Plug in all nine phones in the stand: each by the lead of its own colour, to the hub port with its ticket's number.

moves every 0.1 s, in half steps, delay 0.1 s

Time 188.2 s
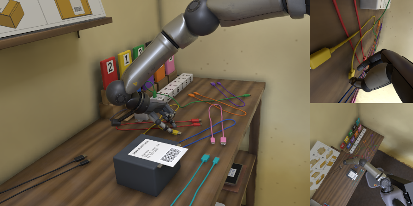C522 R505601443562574473540500592011t512523604i513556605m505537563r492534556e528520432

R502510498
hold
hold
Rt501500500
Rt501504500i500498500
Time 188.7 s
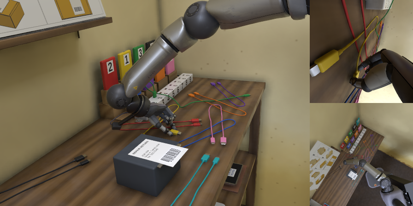C522 R505603443562574473540500592011t512523604i512556605m505537563r492534556e527522431

Rt501505500i501497500
hold
R502502498t501504500i501496500
Rt501504500
Rt500504500i500496500
Rt501501500i501495500
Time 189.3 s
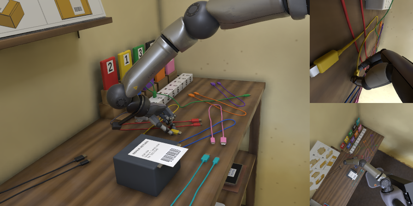C522 R505603443562574473540500592006t512527605i513555605m505537563r492534556e527522431

Rt501504499i501495499m500500499
Rt502508497i502491497m500500497r500500498
Rt502513495i502487495
Rm500500497r500500497
R502496498t501511497i502487496m500500497
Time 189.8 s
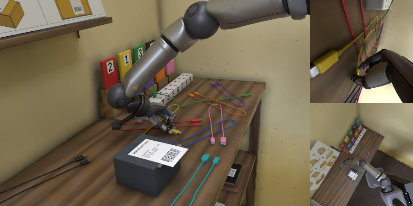C522 R505603443562574473540500592003t512529604i513554605m505537561r492534555e527522431

R502490498r500500498
R502480498m500500497r500500498
R502472498t501508498i502491498r500500498
R500464498t501505499i501495499m500500497r500500498
R502462498r500501498
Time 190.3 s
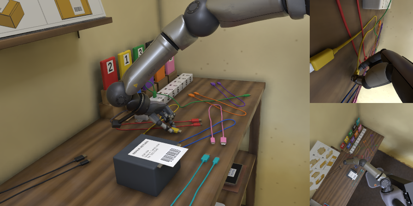C522 R505601443562574473540500592003t512529604i513553605m505537556r492534551e528520433

R500470498
hold
hold
hold
hold
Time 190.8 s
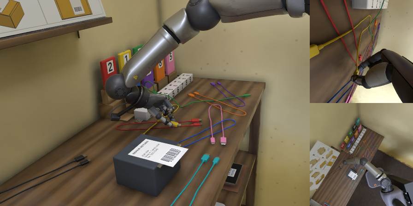C522 R505596443562574473540500592004t512528605i513553605m506537554r492535549e529517435

R502472502502500504500t501508497i501493498m500500501
R502450504505500510500i501492498m500501500r500501499
R499440512511502523500t501509497i501491497m500501499
R497452516514502533500t501510497i501490497r500501499
R495464522518504539500m500500499
R491474524520504543500t500509498i501491498m500500499r500500499
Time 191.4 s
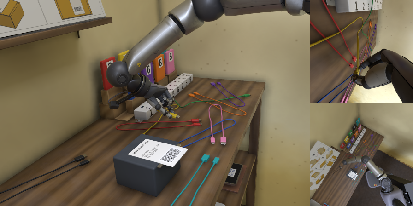C522 R504589445554581476541500591004t513529604i513553605m506538554r492536548e535512441

R489480523520504543500
R489482523520504543500
R489486525520504543500t501509497
R489486527522504543500
R487488527522504543500
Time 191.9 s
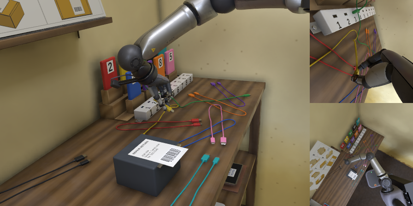C522 R501585450526596487543500590004t512529605i513553606m506538553r492536547e545509450

R487490527522504543500
R489490527522504543500
R489492527522502543500
R488492529522502543500
R488494529522502543500
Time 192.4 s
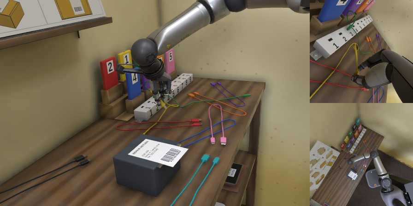C522 R497583457496600502546500589003t512529604i513553606m506538553r492536547e555509454

R488496529522504543500
R488498529524504543500
R490498530524504543500
R490500530524504541500e516494507
R490504532524504541500
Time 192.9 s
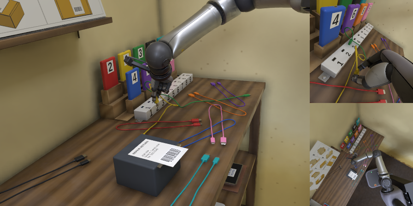C522 R494582464466593518547501588003t512529604i513553606m506538553r492536547e561510456

R486508533522502539500
R472516541516502531500
R457524550511502519500
R451528549
R454526542502500504500t502510497i502489496
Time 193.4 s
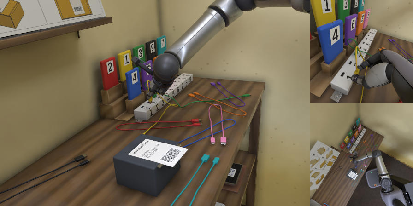C522 R489584472446578530549501587003t512529604i513553606m506538553r492536547e560510456

R469516526t502512496i502487495
Rt502514495i502485495
R496500502t501512496i502488496
Rt501508498i501491498
hold
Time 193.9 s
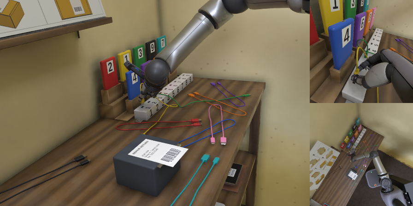C522 R482588478444577531549501587003t512529604i513553605m506538553r492536547e554510454

hold
R500500496504498500500t501509497
R498502496508496498500
R498504496
R498504498
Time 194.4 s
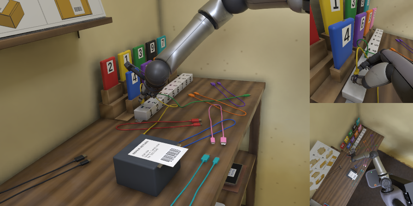C522 R482588478444577531548500588004t512529605i513553606m506538553r492536547e553511453

R500506498502500500500
hold
R502506498
R502506498
R500506498
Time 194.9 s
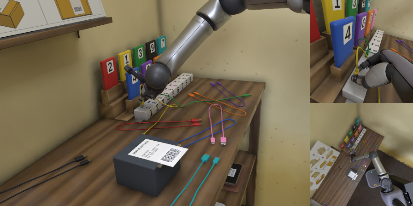C522 R482590478444576533548498588004t512529604i513553606m506538553r492536547e552511453

R500506498
Rt501510497i502489496
Rt500512496i502487495
Rt500514495i502486495
Rt501516494i503484494
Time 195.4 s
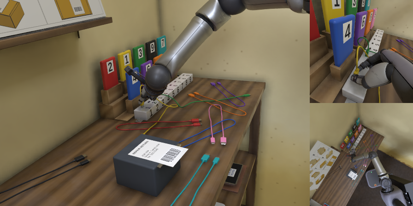C522 R482590478444576533548498588003t513529604i513552605m506538553r492536547e551511452

Rt501518493i503483493
Ri503482493
R500498500
R500492498
R500488498
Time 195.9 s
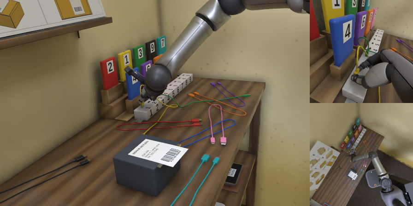C522 R482591478444576533548498588003t513529604i513552605m506538553r492536547e551511452

R500486498t500515495i502485495
R500486500504500496500t500510497i502490497
R500488500509498490500t500508498i501491498
R500490498511498489500
R500496498508498492500
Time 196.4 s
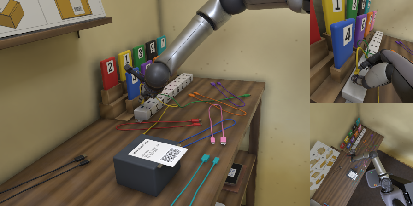C522 R482588478446577534548495588004t512529604i513553605m506538553r492536547e552511453

R500500498t501509497
hold
hold
hold
R500500498500502504500
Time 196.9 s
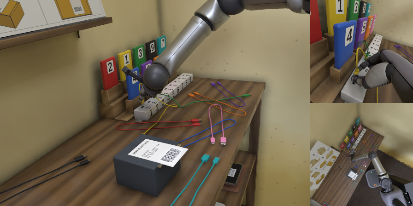C522 R482588478448577536547491588004t512529604i513553606m506538553r492536547e551511452

R500504498499506510500
R500506498499506510500
R502506498
R502506498
R502506498
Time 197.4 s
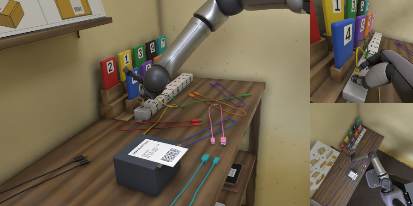C522 R482589478445575537549493587004t512529604i513553606m506538553r492536547e550511452

R500506498
R500506498
hold
Rt501511497i502488496
Rt501513496i502486495
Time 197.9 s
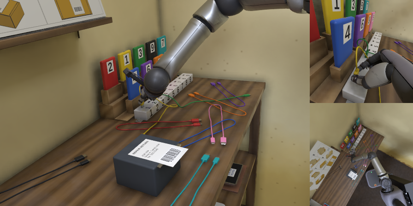C522 R482590478445575537549493587004t512529604i513553606m506538553r492536547e549511451

Rt502515495i503485495
Rt502518493i503484494
Rt502520492i503483493
R500498500
R500492500t501519493
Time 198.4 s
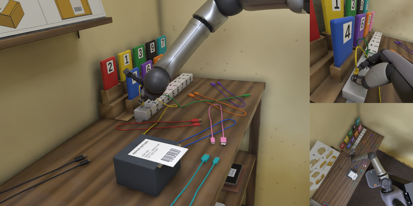C522 R482590478445575537549493587003t513529604i514552605m506538553r492536547e549512451

R500486500
R500484498
R502486498494500504500t502513496i501488496
R504490500481498509500t502509498i500492498
R504494502477498511500i501492498
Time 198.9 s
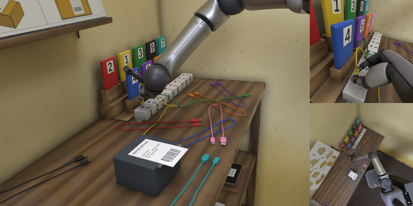C522 R482589478445575536549495587003t512529604i513552605m506538553r492536547e551511452

R504498502
R502500500
hold
hold
R500500498
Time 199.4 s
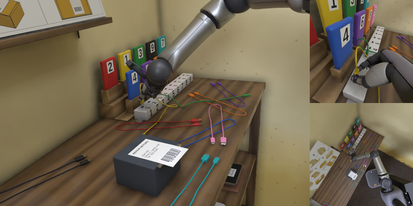C522 R482588478441576529549505587004t512529605i513553606m506538553r492536547e555510454

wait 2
R500502496506500498500
R500504494512502499500
R500506494
R500504496
R500504498
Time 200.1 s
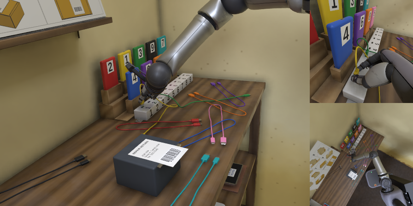C522 R482589478442575532549501587004t512529605i513553606m506538553r492536547e553511453

R500504498
R500506498
R502506498
R502506500
R500504500t501511496i502489496
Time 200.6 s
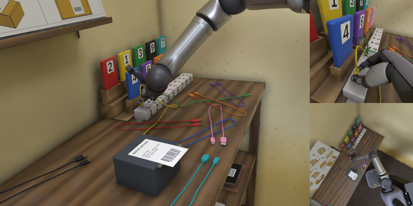C522 R482590478442574533549500587004t513529605i513553606m506538553r492536547e552511453

Rt501513496i502487496
Rt500514495i502486495
Rt500516494i502484494
Rt501518493i503483493
R500502498t502526488i505475488
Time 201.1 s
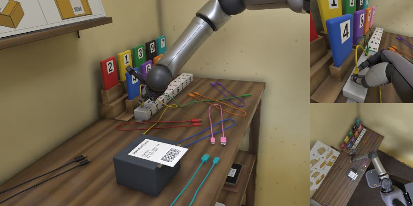C522 R482591478442574533550500587003t513529605i513552605m506538553r492536547e551511452

R500502498502498498500t502528487i505473487
R500504498504498498500t503528486
R500508496i505473486
R500510498504498498500
R500512498504498496500t502528486
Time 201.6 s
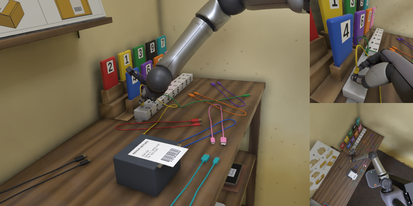C522 R482591478442574534549498587002t514530604i514552605m506538553r492536547e551511452

R500512498
hold
hold
hold
R498510500500500498500
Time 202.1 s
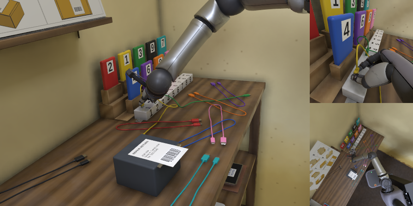C522 R482592478442574535548496588002t514530604i513552605m506538553r492536547e550512452

R498512500
R498514500
R498516500498498498500
R498516502492498498500
R498510502488498497500
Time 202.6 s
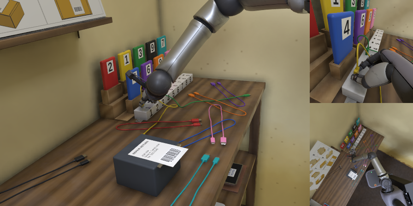C522 R482593478443574535548496588002t514530604i513552605m506538553r492536547e549512451

R498506502490500495500
R498506500496500492500
R496508496508500492500
R498508492518500497500
R500510492520500505500
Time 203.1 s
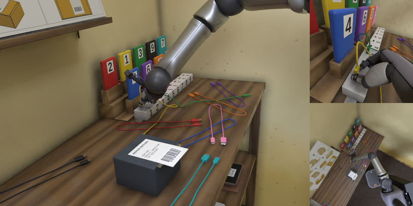C522 R482594478445577532548497588002t514530604i513552605m506538553r492536547e549512451

R502510496512500509500t500527486i505472486
R502508500498500506500
R500506502488500501500
hold
R498506502492500498500
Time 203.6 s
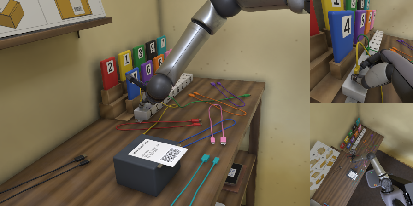C522 R482594478442573537548494587002t514530604i514552605m506538553r492536547e547512450

hold
hold
hold
R500510500
hold
R498514498
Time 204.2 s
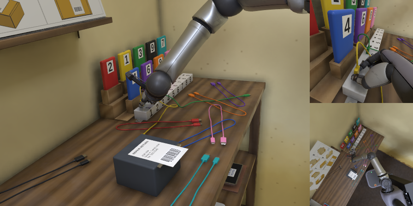C522 R482594478443574535548496588002t513530604i514552605m506538553r492536547e548512451

R498516500498500498500
R498516500492500498500
R498514502488498497500
R498514502490498493500
R498514500496500492500
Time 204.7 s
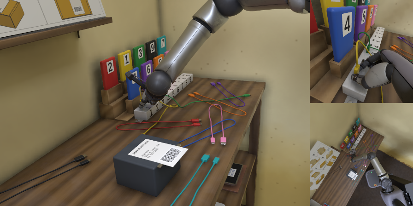C522 R482594478443576532548499588002t514530604i514552605m506538553r492536547e548512451

R496514498508500492500
R496514496518500497500t502528487
R498516496518500503500
R500516498512500507500
R500514500498500504500
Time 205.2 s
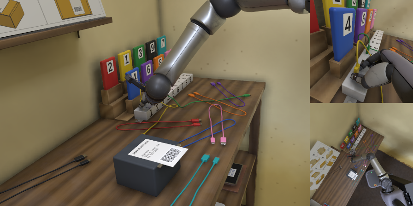C522 R482595478444574538548492587002t516531604i513553605m506538553r492536547e546513449

R498512502490500499500
R496512504488500497500
R496512502
hold
hold
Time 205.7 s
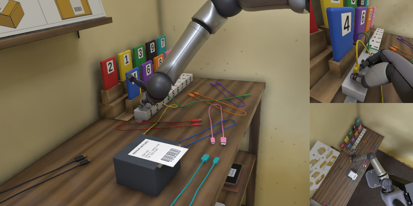C522 R482595478443574535548496587002t516530604i514552605m506538553r492536547e547512450

R498506500t501525488i504475488
R500500500t500518493i502482493
R500498500t500506498i501494498
Rt501499500i501501500
Rt501498500i501502500
Rt500497500i500503500
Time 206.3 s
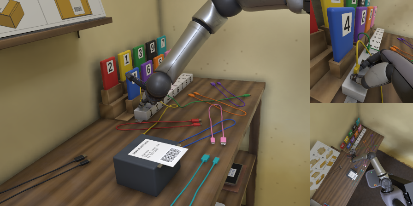C522 R482594478443575535548496588004t515529604i514553605m506538553r492536547e548512451

hold
Ri500502500
Rt500498500i500499500
hold
hold
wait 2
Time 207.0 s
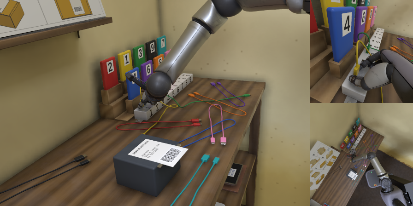C522 R482595478443575534548496588008t516525604i514555605m506538553r492536547e548512451

R502494500499496510500t500501500
R504488502499492518500
R506484502499492518500
R506484502t499498500m500500501r500499501
R504488500m500499503r500499503
R502492500t499498500
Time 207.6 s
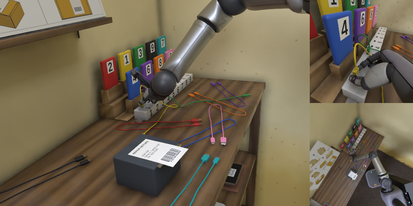C522 R483593478436570532545501589008t516525604i514555605m506538553r492536547e552511453

R502494500t498499500i499500500m500499504r500499503
Rt498499500m500500505r500499504
Ri499501500m500500505r500499504
Rm500500504r500500503
Rt499504500i500496500m500500503r500500503
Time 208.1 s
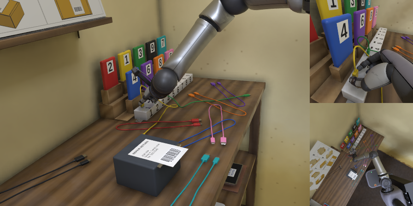C522 R483592479436570532545501589010t514523604i513555605m506537559r492534553e553511453

hold
Rt499504500i500495500r500500501
Rt500499500i501495500
Rt500502499i500498499
Rt500507498i501494498m500500499r500500499
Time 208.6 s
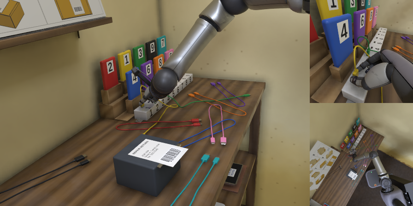C522 R483591479436570532545501589006t513525605i513552606m506536562r492534556e553511453

Rt501513496i502490496m500500497r500500497
Rt501514496i502489496
Rm500500497
Rm500500497r500500498
Rr500500498
Rm500500497r500500498
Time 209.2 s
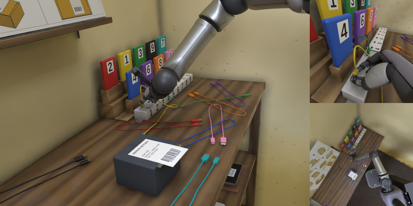C522 R483592479436570532545501589004t513527604i513550605m506537558r492534552e553511453

hold
Rm500500497r500500498
hold
hold
Rm500501498r500501498
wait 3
R500500498504500498500t502520493i503482493m500500501r500501500
R500504496508500496500t503527488i505475488
R500506494512500495500t503528487i505474487
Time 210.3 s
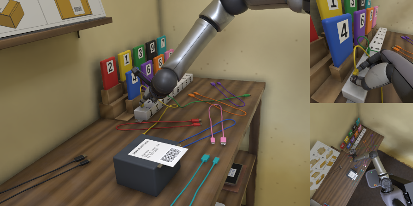C522 R483592479436570532545500589004t513527604i513550605m506538553r492535548e553511453

R498508494514500495500r500501499
R498508494512500495500i505473486m500500499
R498510496
hold
hold
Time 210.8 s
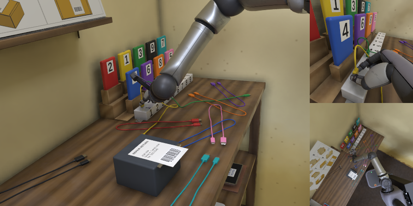C522 R483592478438569538545492589003t515528604i514550605m506538553r492536547e549512451

hold
hold
R500506500
R500506500498500500500
R500508502496500500500
R500508502
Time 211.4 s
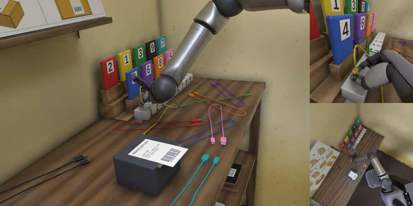C522 R483593478438569538545492589003t515528604i514550605m506538552r492536547e548512451

R500508500
R500510500
hold
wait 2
R500502500t500514495i502485494
R502498500t499500500i500499500
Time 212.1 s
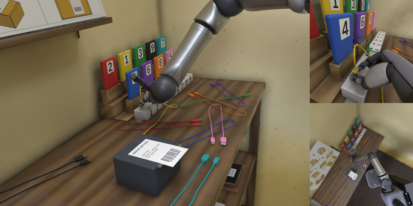C522 R483593478438569537545493589003t516528604i514550605m506538552r492536547e548512451

R502496500t500499500i500501500
Rt500498500i500503500
R510494495t500498500i500504500
R521490487t500501500i500501500
R533480474t500499500i500501500
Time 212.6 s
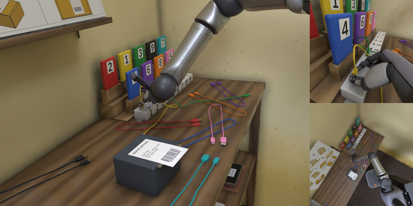C522 R483593478438569537545493589008t516525604i515553605m506538552r492536547e550512452

R540472464498498500500m500500501
R540466456494496492500t498498500i499501500m500499504r500499504
R535466454491494483500m500498506
R526472457485490473500t498499500i499501500m500499506r500499504
R520480461484488467500i499501500m499500505r500499504
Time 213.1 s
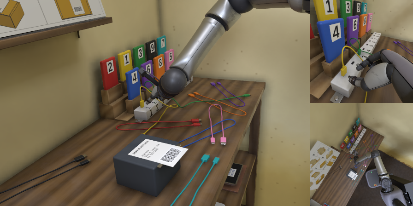C522 R491588472440572534543493590009t514523604i514555605m506536556r492536550e559511455

R518486467482488463500t499500500m499501504r500499504
R518490469482488461500m500500502r500499504
R520492471482488459500m500500502
R521494473482486459500e508490504
R523494475482486459500
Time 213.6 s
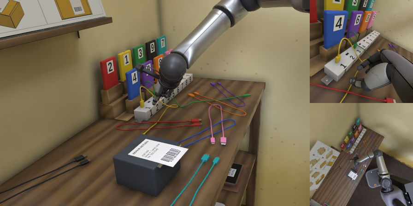C522 R495586464459589520534495594010t513523604i513556605m505536562r492534555e564510457

R525496477484486459500
R527496479486488459500
R529498484486488457500
R529500486486488457500
R531500488488488457500
